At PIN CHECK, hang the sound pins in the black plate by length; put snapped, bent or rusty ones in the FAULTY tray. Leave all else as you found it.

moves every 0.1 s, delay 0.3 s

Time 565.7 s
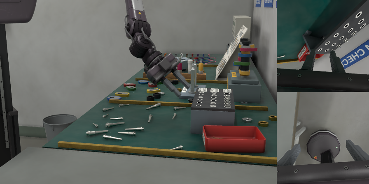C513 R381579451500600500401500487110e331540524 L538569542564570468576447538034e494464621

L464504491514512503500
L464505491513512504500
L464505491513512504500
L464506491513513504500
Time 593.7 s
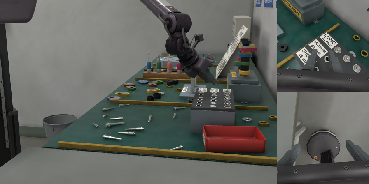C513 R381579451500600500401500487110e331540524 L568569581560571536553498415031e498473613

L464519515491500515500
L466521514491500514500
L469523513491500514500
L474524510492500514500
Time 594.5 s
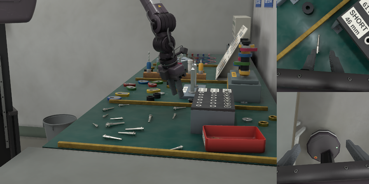C513 R381579451500600500401500487110e331540524 L540587593522596514554500416031e495461619

hold
hold
hold
L499505501500501500500
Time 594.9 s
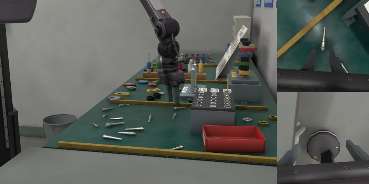C513 R381579451500600500401500487110e331540524 L538592594510599506554500416031e495463618

L499512501
L499514501
L500513501
L499509501
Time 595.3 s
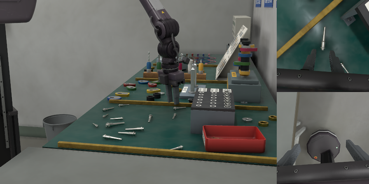C513 R381579451500600500401500487110e331540524 L538593594510599506554500416031e495464618

L498505501
hold
L499500500
L499499500500500500469
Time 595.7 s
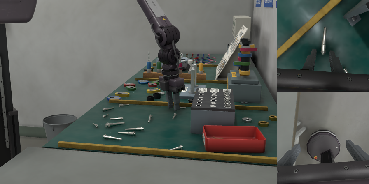C513 R381579451500600500401500487110e331540524 L538599594510599506553500415031e496468617

hold
hold
hold
hold
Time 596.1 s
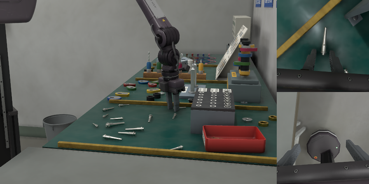C513 R381579451500600500401500487110e331540524 L538600594510599506553500415031e496469617

hold
hold
hold
hold
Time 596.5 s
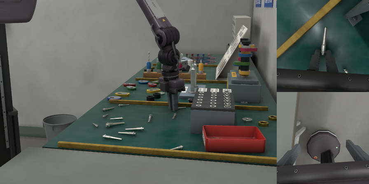C513 R381579451500600500401500487110e331540524 L538600594510599506553500415014e496469617

hold
L499494500497497498500
L499487499494493497500
L500479496491490496500
L501474492488487495500
L503473489487487495500e492477509
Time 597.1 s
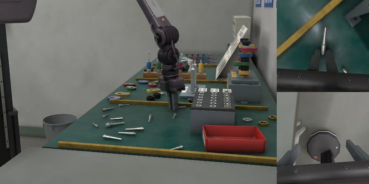C513 R381579451500600500401500487110e331540524 L538598594512599504556497417013e496468617

L505474486487487496500e491483510
L506475483487487497500e492486508
L507477482487487498500e494488505
L507479480486487498500
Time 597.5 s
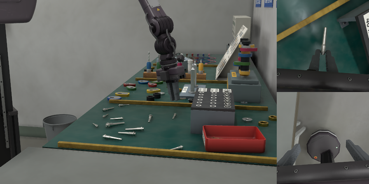C513 R381579451500600500401500487110e331540524 L540588590519598489570479432013e493457621

L507479479486487498500
L507480478486488498500
L508481477485488499500
L508483477485488500500
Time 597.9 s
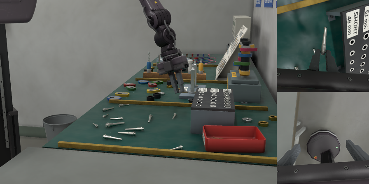C513 R381579451500600500401500487110e331540524 L543578582526593474581464453013e490451624

L509484477485489500500
L509485476485489500500
L509485476485489501500
L509485475484490502500
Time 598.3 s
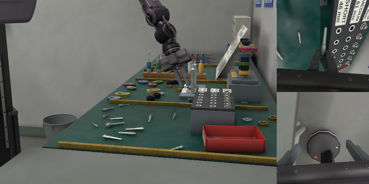C513 R381579451500600500401500487110e331540524 L547570571533585460587456478013e488449626

L509487476484490502500
L509488475484490502500
L508488474484491503500
L509488474484491503500
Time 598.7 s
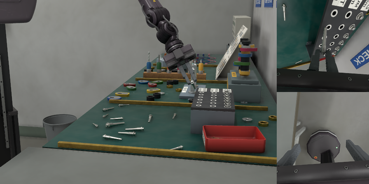C513 R381579451500600500401500487110e331540524 L552564560538575446590456503013e488451626

L509490474483491503500
L509491474483492504500
L509492474483493504500
L510493473483493504500
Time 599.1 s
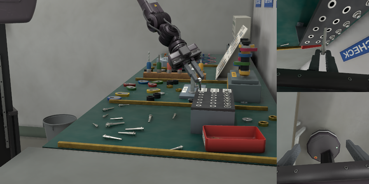C513 R381579451500600500401500487110e331540524 L557560548544562435590464526013e490456625

L510495473483494505500
L509500474483494505500
L508504476483495505500
L505507483486496505500
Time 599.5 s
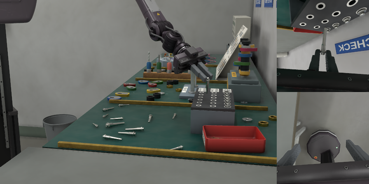C513 R381579451500600500401500487110e331540524 L562557536548547426588480544013e494463621

L502508492490497504500
L499505498494498502500
hold
L498498501500500499500
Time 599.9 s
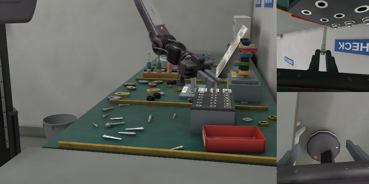C513 R381579450500600500401500487110e331540524 L565560527550533420585500553013e498476612

hold
L499500500
L499503500
L498506501
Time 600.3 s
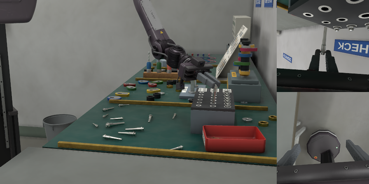C513 R381579451500600500401500487110e331540524 L565560527550531419585501553013e498477612

L497510502
L497513502
L497517502
L497519503
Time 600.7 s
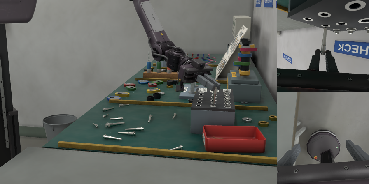C513 R381579451500600500401500487110e331540524 L565563527550531419585501553013e498478611

L497517502
L498513502
L498509502
L498505501500500500510
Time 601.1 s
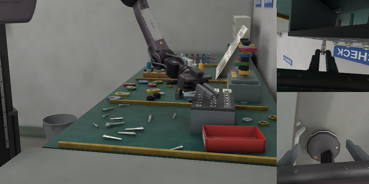C513 R381579451500600500401500487110e331540524 L564571528550531419585501553013e498484607

L498502501500500500508
L498501501
hold
hold
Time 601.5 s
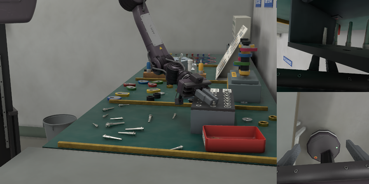C513 R381579451500600500401500487110e331540524 L564575528550530419585501553013e498489605

hold
hold
hold
hold
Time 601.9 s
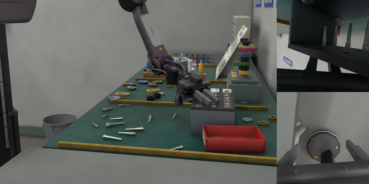C513 R381579451500600500401500487110e331540524 L564575528550531419585501553021e497489605

L497494502505501500500
L494491505510503501500
L486491512513504501500
L477494518515505502509
L472497522515506502500
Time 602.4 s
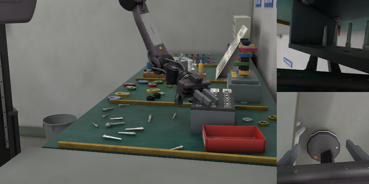C513 R381579451500600500401500487110e331540524 L564575529550533420585499552021e498487606

L470501524515507502500
L470505525516508502500
L470506525515508503500
L470508524515508503500
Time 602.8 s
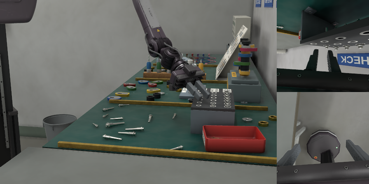C513 R381579451500600500401500487110e331540524 L556572536543551426589491545021e497472615

L471509524515508503500
L471510525514509504500e493489509
L470510525514509504500
L470511524514509504500
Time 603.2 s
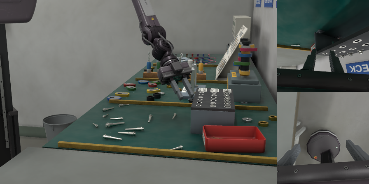C513 R381579451500600500401500487110e331540524 L543575547533569435594485531030e493462621

L471513524513510505500
L472513523513510505500
L472514522513510505500
L473515521512510506500
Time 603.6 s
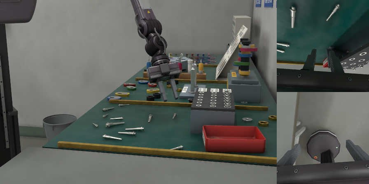C513 R381579451500600500401500487110e331540524 L530580558520583448598485515030e491457624

L477515518511510506500
L484514513510509506500
L490511506508508505500
L495505502
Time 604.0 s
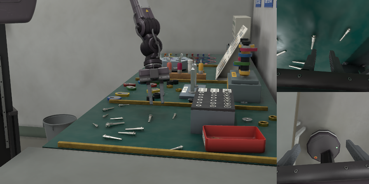C513 R381579451500600500401500487110e331540524 L517588569504594465600494495030e491457624

hold
L498499501501500500500
L498499501
hold
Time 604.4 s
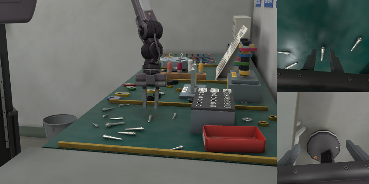C513 R381579450500600500401500487110e331540524 L514592571496596474599500486030e493460622

hold
hold
hold
L500500500
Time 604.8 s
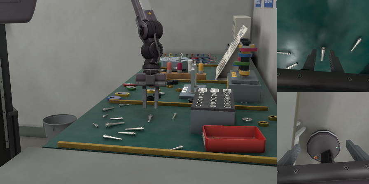C513 R381579451500600500401500487110e331540524 L514592571496597475599500486030e493460622

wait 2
L498499500
hold
L498502500
L498508499
L498512499
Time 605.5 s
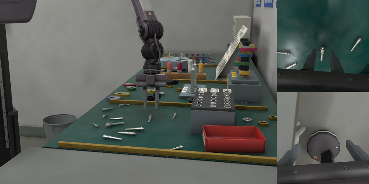C513 R381579451500600500401500487110e331540524 L514592571496597475599500486030e493461622

L499513499
L499511499
L498508499
L498504500
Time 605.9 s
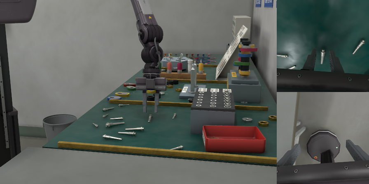C513 R381579451500600500401500487110e331540524 L514596571496597475599500486030e494463620

hold
L499499500
L499499500500500500470
hold
